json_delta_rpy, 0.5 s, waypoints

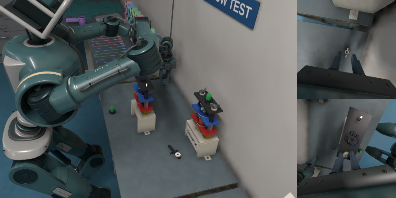R 398 52 241, 0 0 -100, -86 -51 0, 20. L 596 282 48, 0 0 -100, 100 -7 0, 31. Base. Camera 159 -887 790, 23 78 -58, 96 -27 3

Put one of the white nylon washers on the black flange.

{"right": {"position": {"x": 0.0, "y": 0.1, "z": -0.4}, "rotation": {"roll": -0.1, "pitch": -0.5, "yaw": -0.5}, "grip": 0.29}, "left": {"position": {"x": 0.2, "y": -0.2, "z": 0.3}, "rotation": {"roll": 0.1, "pitch": -0.2, "yaw": 0.0}}, "base": {"forward": 0.2, "left": 0.1, "turn_left": 0.0}}
